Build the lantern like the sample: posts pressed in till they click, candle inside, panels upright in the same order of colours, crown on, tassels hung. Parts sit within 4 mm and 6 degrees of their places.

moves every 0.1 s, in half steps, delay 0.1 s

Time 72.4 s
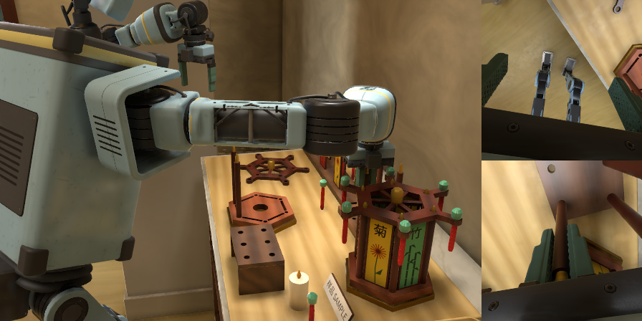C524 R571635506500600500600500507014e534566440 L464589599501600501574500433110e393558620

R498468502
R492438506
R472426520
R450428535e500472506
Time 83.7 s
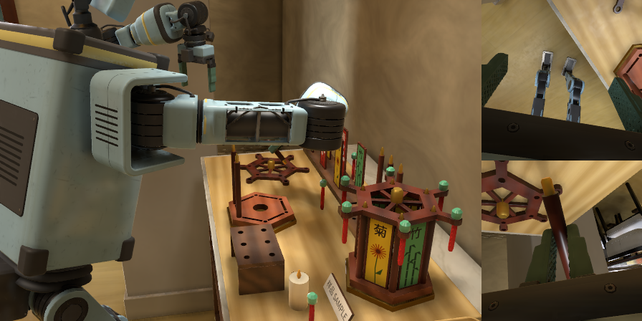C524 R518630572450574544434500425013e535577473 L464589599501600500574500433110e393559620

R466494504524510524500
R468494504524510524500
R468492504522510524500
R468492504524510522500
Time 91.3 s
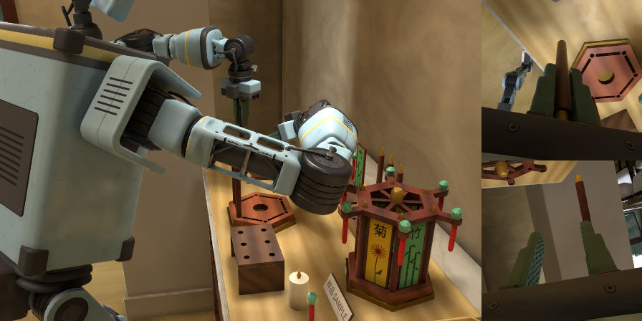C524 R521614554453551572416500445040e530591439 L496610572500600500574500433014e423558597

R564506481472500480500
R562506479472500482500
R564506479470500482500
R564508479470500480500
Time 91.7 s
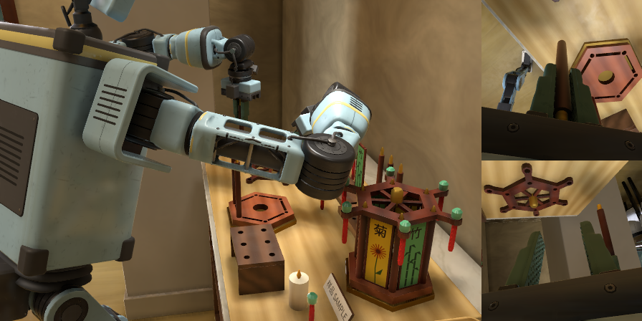C524 R535616550461571559416500445040e533586444 L496610572500600500574500433014e423558597

R564506479470500480500e510474534
R566506477470500480500e510472536
R566504479470500480500
R564506479470500480500
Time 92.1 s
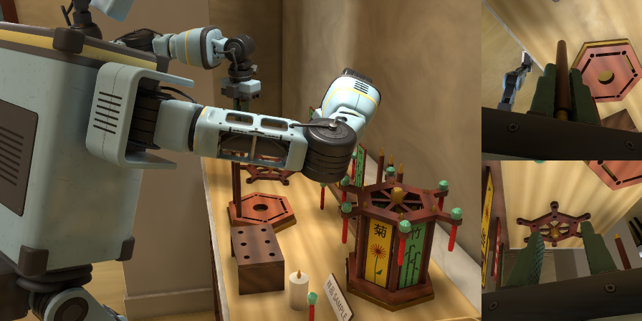C524 R549617545473587542416500445040e535581451 L496610572500600500574500433014e423558597

R564502479470500480500
R566502477470500480500
R566502477470498480500
R566502477470500480500
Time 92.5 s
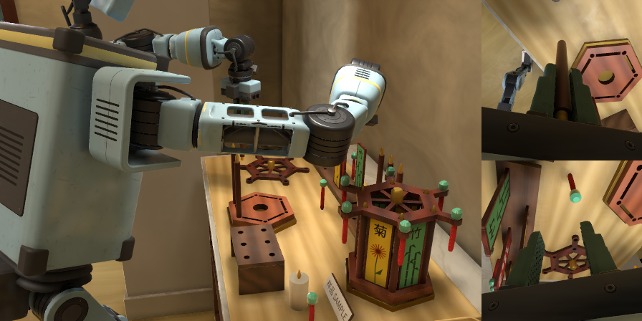C524 R563618540486597521416500445040e536577460 L496610572500600500574500433014e423558597

R566502477472500480500
R550500483478500484500
R524500492488500492500
hold
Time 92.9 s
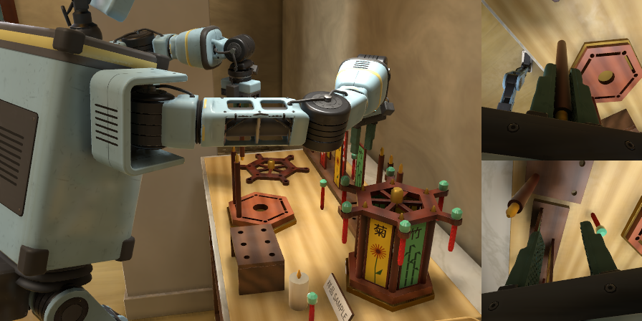C524 R576618535499600501416500445040e536574469 L496610572500600500574500433014e423558597

R500500500
hold
L506492486
L516478464
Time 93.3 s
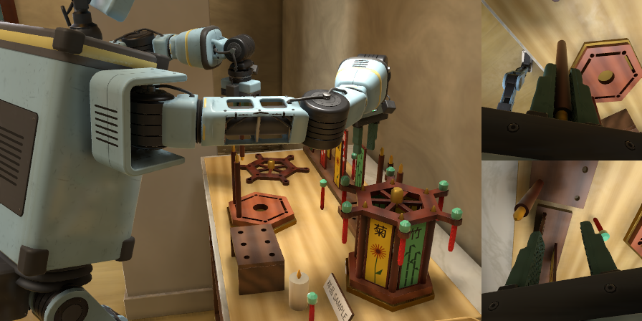C524 R576618535500600500416500445040e536573470 L496610572500600500574500433014e423558597

L529478438
L539498418
L537536422
L527574446
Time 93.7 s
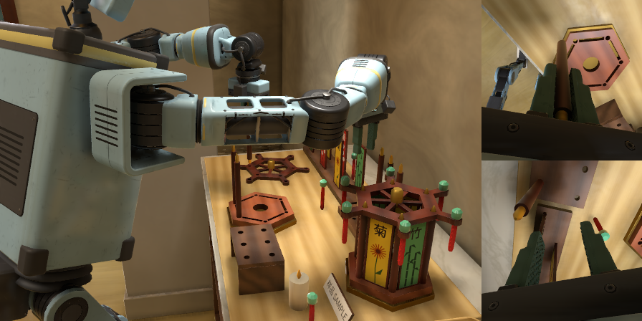C524 R576618535500600500416500445040e536573470 L502608557500600500574500433014e430557588

L514588472
L504576490
L500548498
L498520500
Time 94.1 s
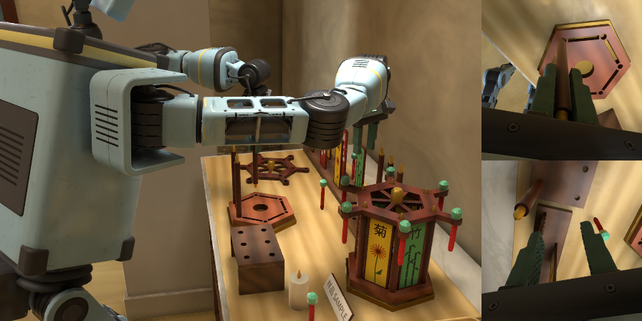C524 R576618535500600500416500445040e536573470 L505624552500600500574500433014e434566582

L500504500
hold
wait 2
Le500508500
Le500520500
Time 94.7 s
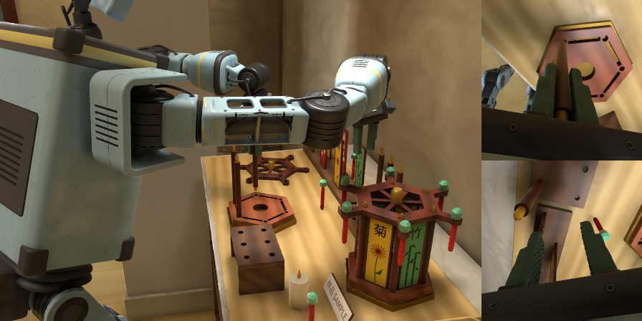C524 R576618535500600500416500445040e536573470 L505626552500600500574500433014e434567582

L500502498
L500506494
L502508490e502512494
L502510492
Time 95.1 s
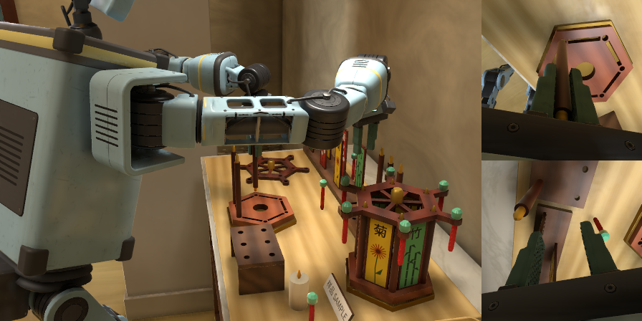C524 R576618535500600500416500445040e536573470 L505626552500600500574500433014e434570582

L500514498
L500516502
L500516500
L500518500
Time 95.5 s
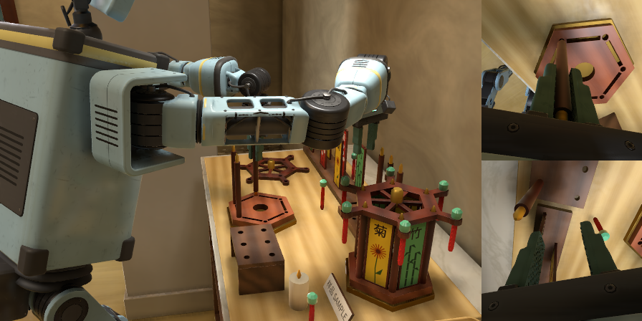C524 R576618535500600500416500445040e536573470 L505629551500600500574500433014e434572581

L500518500
hold
hold
L500514500
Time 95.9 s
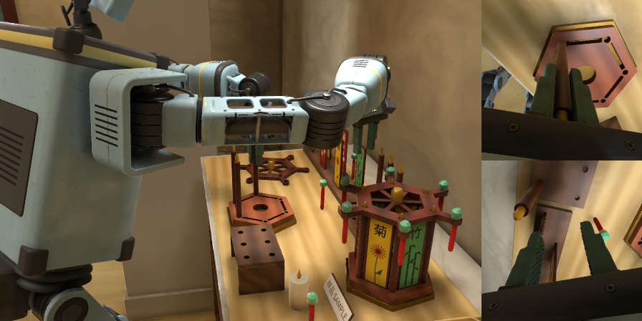C524 R576618535500600500416500445040e536573470 L505632551500600500574500433014e434574581

L500522500
L500530500
L500538500
hold
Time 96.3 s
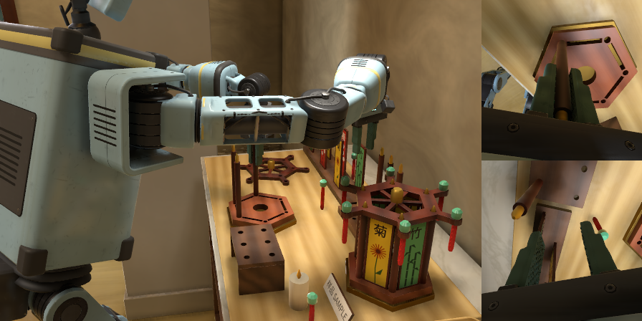C524 R576618535500600500416500445040e536573470 L505632551501600500574500433014e434574581

L500538500
hold
hold
L500514500
L500498500
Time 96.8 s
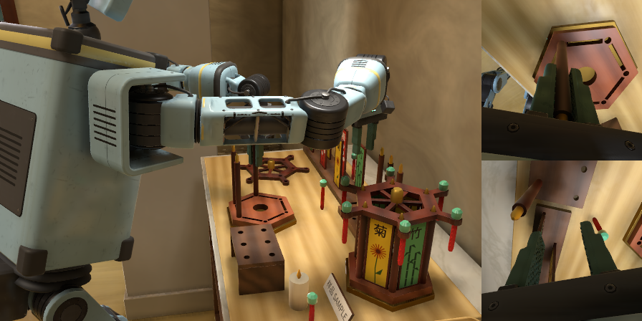C524 R576618535500600500416500445040e536573470 L505633551501600500574500433014e434574581

L500494500
hold
hold
hold
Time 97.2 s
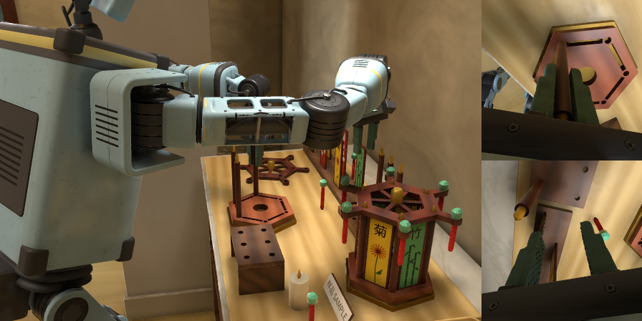C524 R576618535500600500416500445040e536573470 L505633551500600500574500433014e434574581

L500494500500500502520
hold
hold
hold
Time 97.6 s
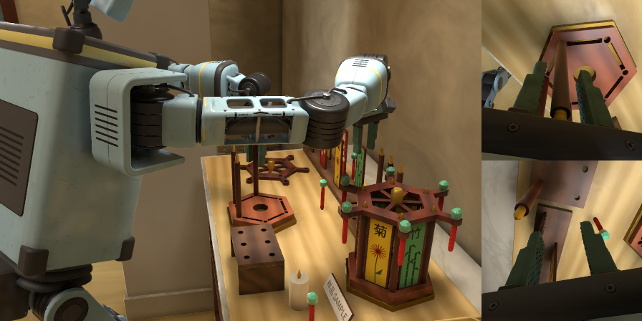C524 R576618535500600500416500445040e536573470 L505632551500600500574500433034e434574581

L500496500
L500470500
L500438500
L496414502
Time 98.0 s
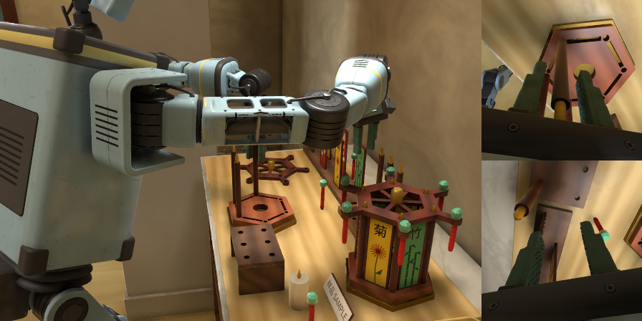C524 R576618535500600500416500445040e536573470 L505627551500600500574500433034e434572581

L490404508
L478402516
L466406526498500500500
L452418537
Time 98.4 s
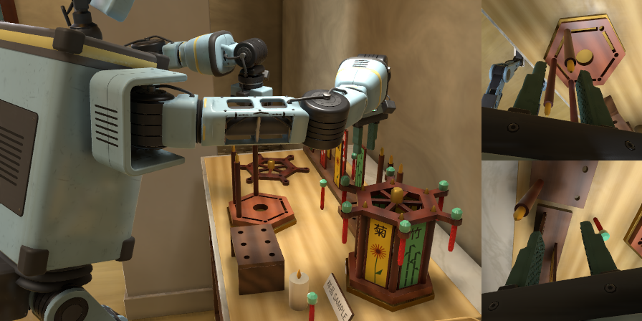C524 R576618535500600500416500445040e536573470 L502607553500600500574500433034e433562584

L439432545
L427450551
L421464555e431468571
L417480559e423472571
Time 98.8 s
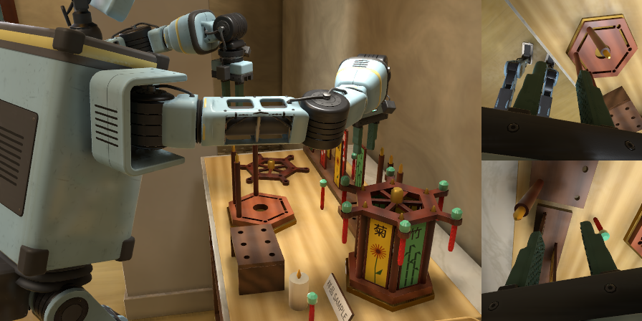C524 R576618535500600500416500445040e536573470 L488594563500600500574500433034e423555597

L415488561
L413498561
L413500561
L415504561
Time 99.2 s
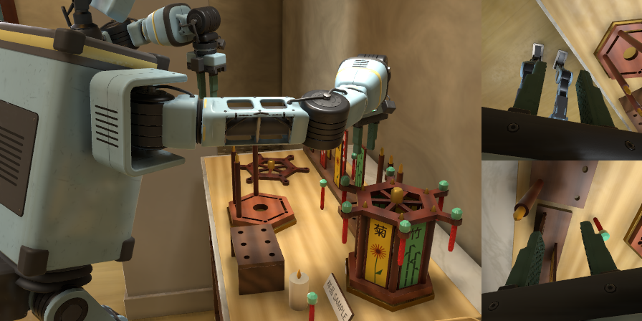C524 R576618535500600500416500445040e536574470 L471591576501600500574500433034e406551612

L415506559
L417510559
L423512555
L440516541
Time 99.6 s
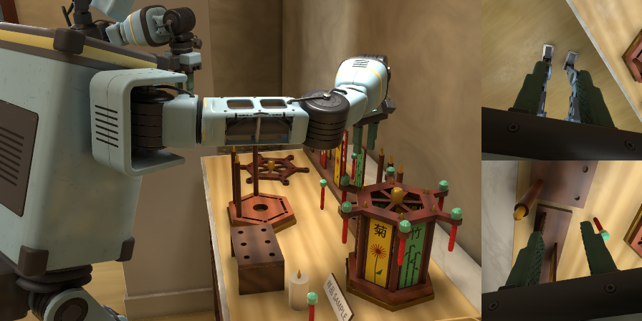C524 R576618535500600500416500445040e536574470 L453593589500600500574500433034e387555622

L460518528e454506511
L482512514
hold
hold
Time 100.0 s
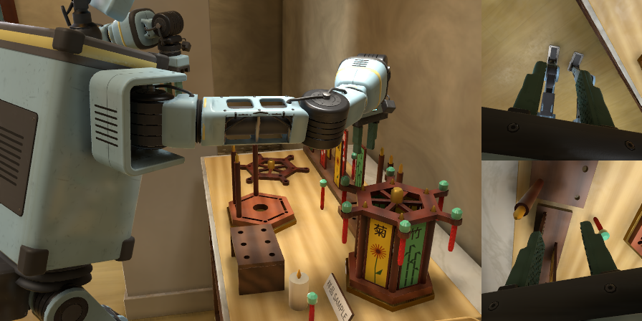C524 R576618535500600500416500445040e536573470 L445595595500600500574500433034e376556625

hold
R506466500
R516436498500500500494
R540440494
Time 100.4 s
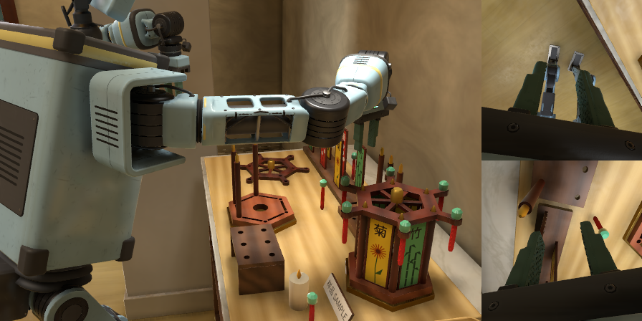C524 R577613535500600500416500445038e536572471 L446595595500600500574500433034e376557625

R558472493
R550506493
R532528496
R514524498
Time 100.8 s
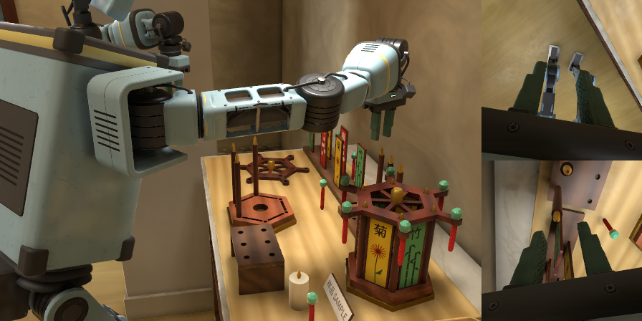C524 R587609533499600500416499445034e535567478 L446595595500600500574500433034e376556625

hold
R500502500
R500502500500500498500
hold
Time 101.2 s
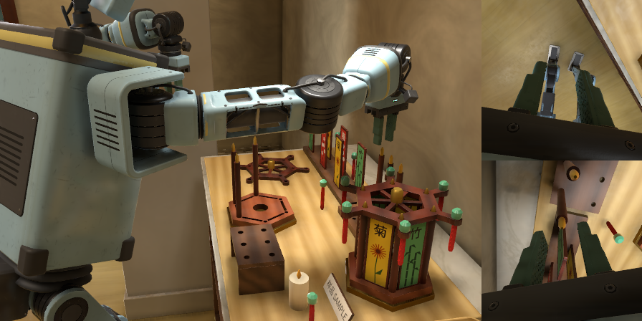C524 R588611533500600500416500445034e534568479 L446595595500600500574500433034e376556625

hold
R500526498e500508492
R500554498e502518492
R500576498
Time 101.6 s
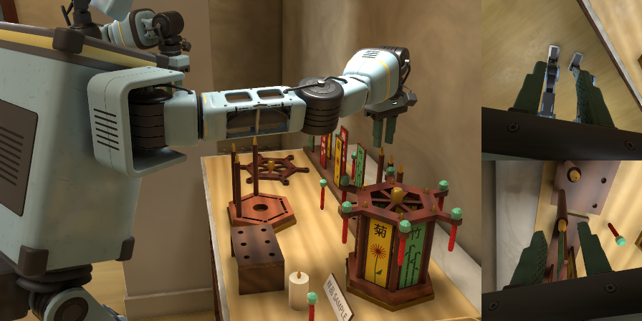C524 R588615533500600500416500445034e535569478 L446595595500600500574500433034e376556625

R500580500
R500578500
R500566502
R500538502
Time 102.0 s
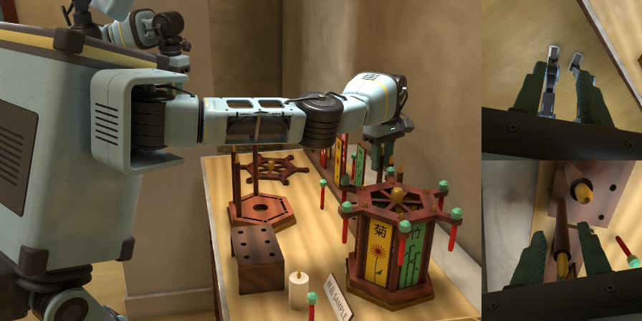C524 R588632533500600500416500445034e534576477 L446595595500600500574500433034e376556625

R500514500
hold
R500500498500500500466
hold
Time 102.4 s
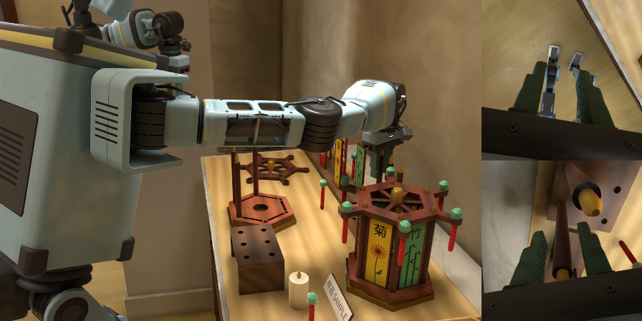C524 R588635533500600500416500445034e534579478 L446595595500600500574500433034e376556625

hold
hold
R500494500
R496468500500496500500
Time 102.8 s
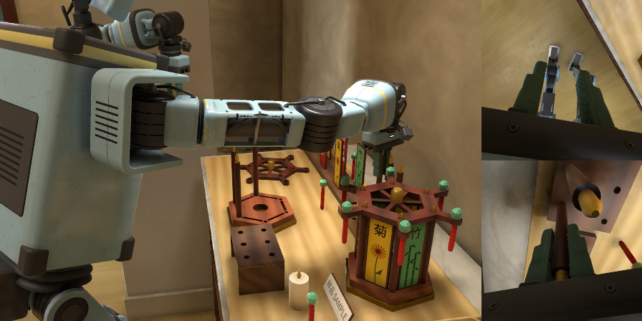C524 R588635533500600500416500445014e534579478 L446595595500600500574500433034e376556625

R490438498500494500500
R466424492500488500500
R438428485500484502500e511478434
R418444479500482502500e509484424
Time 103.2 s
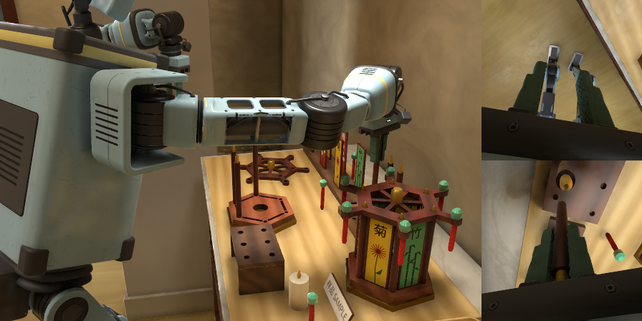C524 R583622532501600500420501440014e535575473 L446595595500600500574500433034e376556625

R406462477500482502500e505492426
R400478475500482502500e501498430
R398486475500484502500
R394494475500482502500
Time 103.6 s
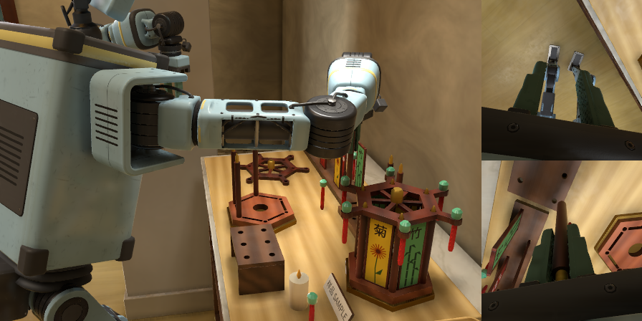C524 R564614527501600501429501430014e536573457 L446595595500600500574500433034e376556625

R394498475498482502500
R396500475500482502500
R396502477500482502500
R396504477500482502500
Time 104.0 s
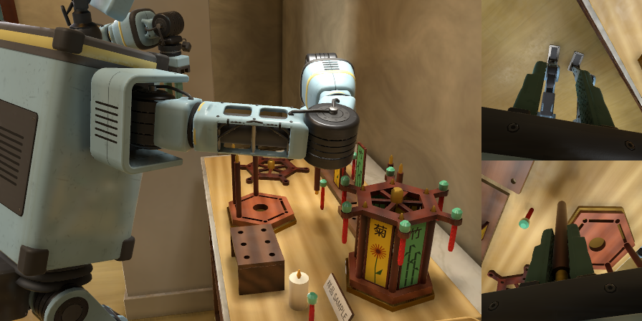C524 R541614522501600501439501421014e535573447 L446595595500600500574500433034e376556625

R396506475500482502500
R396512475500482502500e496498488
R402518477500484502500e498500494
R422526483500486502500e500506496
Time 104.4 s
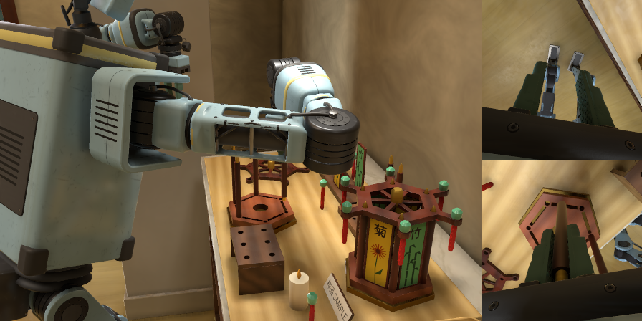C524 R520616517501600500450501414014e534574442 L446595595500600500574500433034e376556625

R446536487500490502500
R472540494500494502500
R490542498
R500528500
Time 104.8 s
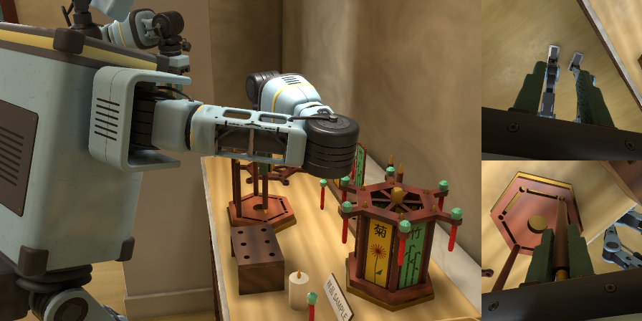C524 R510623515500600500455500411014e534576442 L446595595500600500574500433034e376557625

hold
hold
hold
R500504500
R500508500
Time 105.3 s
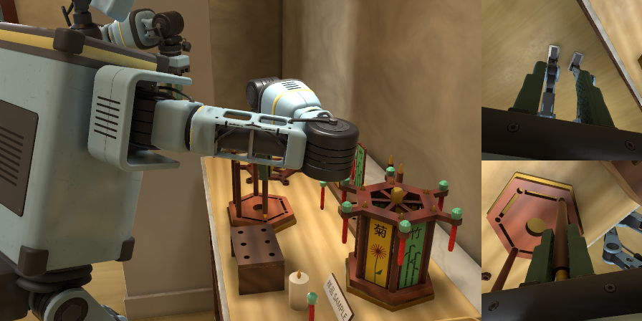C524 R510626515500600501455500411014e534577441 L446595595500600500574500433034e376557625

R500510500
R500512500
R500514500
R500516500
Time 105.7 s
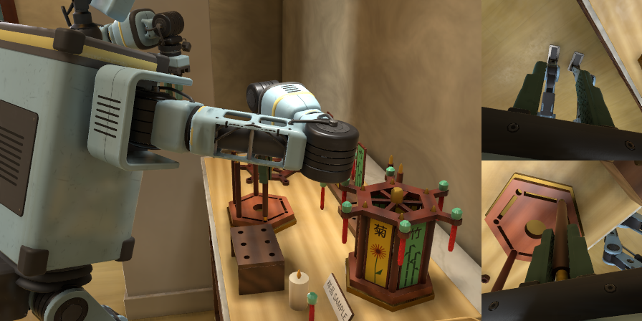C524 R510628515500600500455500411014e534578441 L446595595500600500574500433034e376557625

R500518500
R500518500
R500512500
hold
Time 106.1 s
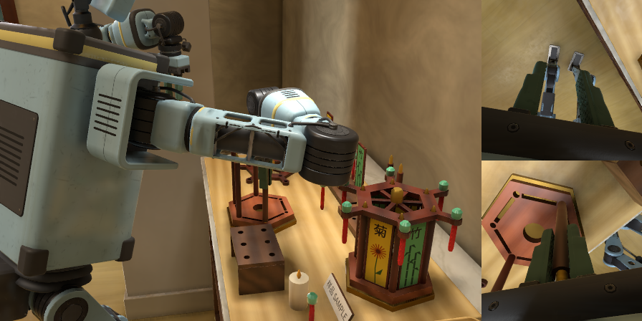C524 R510632515500600500455500411014e533579441 L446595595500600500574500433034e376557625

hold
R500512500
R500522500
R500530500
R502536500
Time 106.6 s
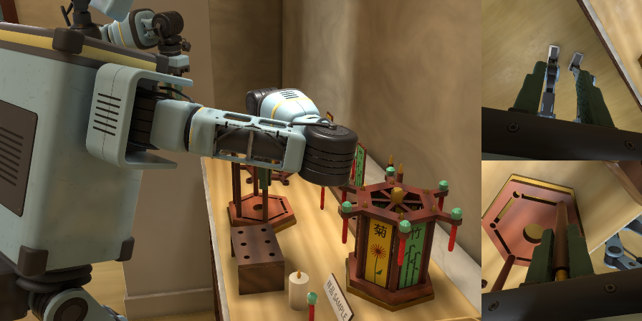C524 R510632515501600500455501411014e533580441 L445595595500600500574500433034e376556625

R502538500
hold
hold
R502512498
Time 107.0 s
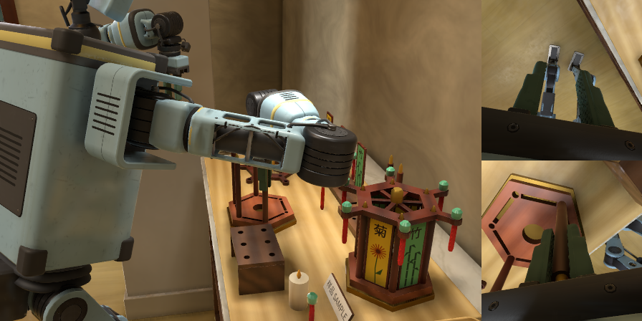C524 R510633515500600501455501410014e533580441 L445595594500600500574500433034e376557625

R502498498
R502494500
hold
hold
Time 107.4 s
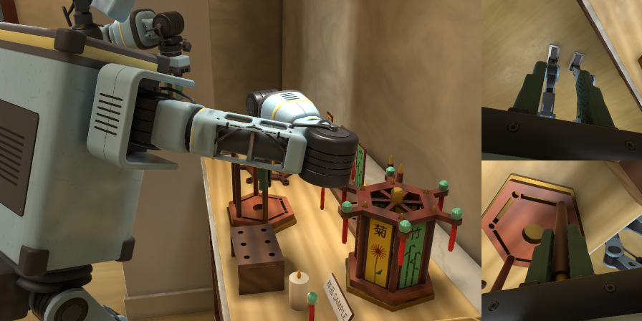C524 R510633515500600501455501410014e533580441 L446595595500600500574500433034e376557625

hold
R502494500498500500520
hold
hold
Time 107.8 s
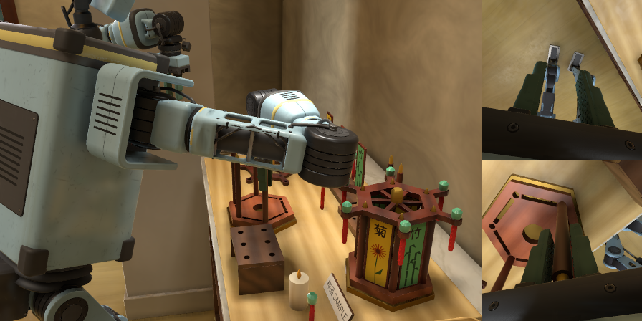C524 R510632515500600500455500410026e533580441 L446595595500600500574500433034e376556625

hold
R500494500
R500466500
R502432500500502500500
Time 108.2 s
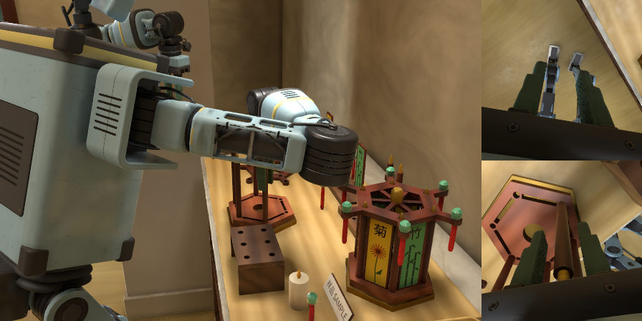C524 R510631515500600500455500410034e533580441 L446595595500600500574500433034e376557625

R508408500500504500500e506462502
R520400502500504500500e504458508
R544406505500506500500e502464504
R568422505500506500500
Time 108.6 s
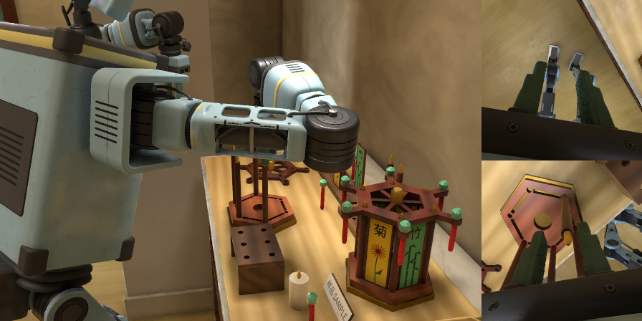C524 R513611515500600500453500412034e534573442 L446595595500600500574500433034e376556625

R590450505500506500500
R604474507500504500500
R610490507498506500500
R610498507
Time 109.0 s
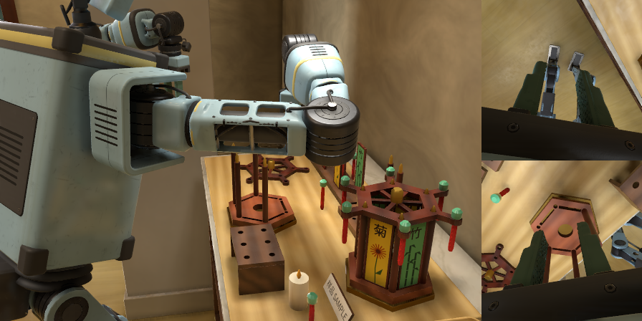C524 R533601516500600500450500414034e534569442 L446595595500600500574500433034e376556625

R612502509500506498500
R614502509500506498500
R614502507500506498500
R612502507500506498500
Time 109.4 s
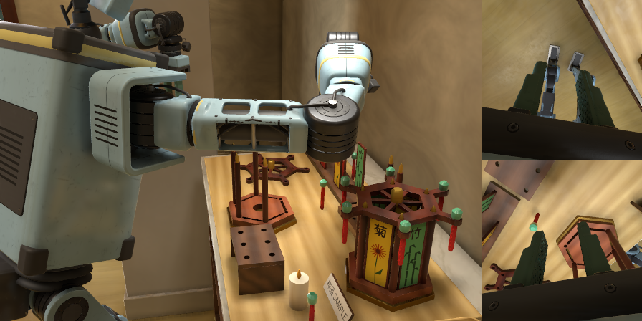C524 R557601517499600500446500416034e535569446 L446595595500600500574500433034e376556625

R612504509500506498500e505486548
R610506509500504498500
R602518509500504498500
R586534507500504496500
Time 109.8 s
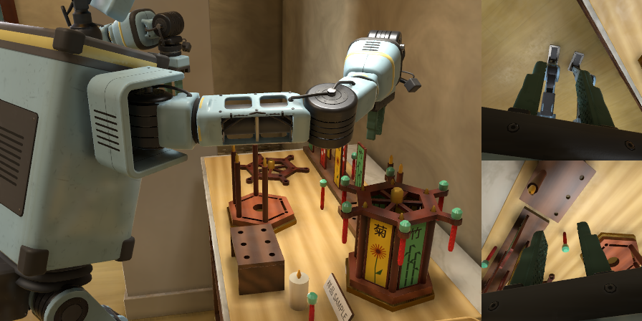C524 R580602519499600500443499418034e537567457 L446595595500600500574500433034e376557625

R554546505498504496500
R526548502
R508532502500502498500
R502512500
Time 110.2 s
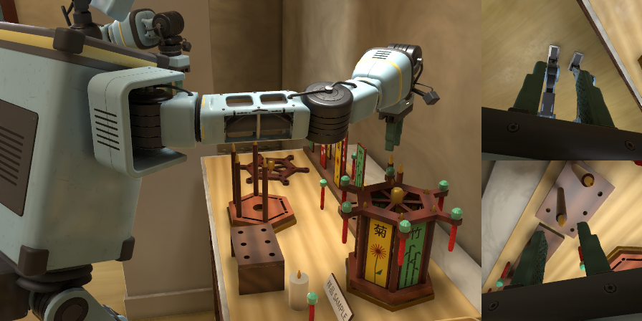C524 R590611519500600500441499420034e536569466 L446595595500600500574500433034e376556625

hold
hold
R500528500
R498556500
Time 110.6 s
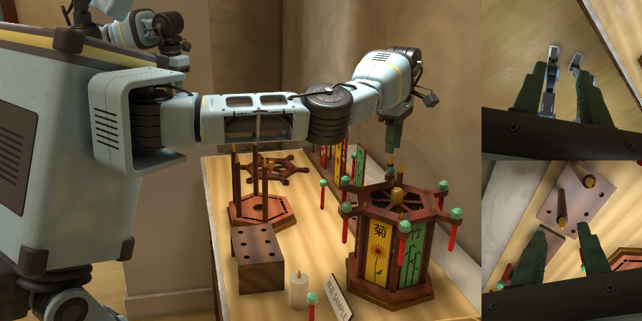C524 R590611519500600500440500420034e536569465 L446595595500600500574500433034e376556625

R498578500
R500580500
R500578500
R500566500
